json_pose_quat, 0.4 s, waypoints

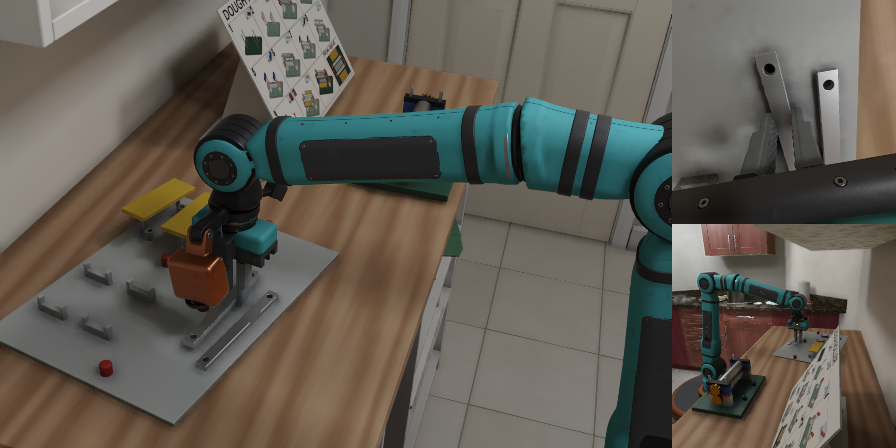R 667 108 26, 0 0 -100, -100 -7 0, 15. Camera 91 934 807, 38 -74 -55, -87 -49 6
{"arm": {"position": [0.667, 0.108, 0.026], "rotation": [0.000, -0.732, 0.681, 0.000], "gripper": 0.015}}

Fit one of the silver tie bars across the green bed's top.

{"arm": {"position": [0.666, -0.032, 0.098], "rotation": [-0.001, -0.747, 0.665, 0.001], "gripper": 0.000}}
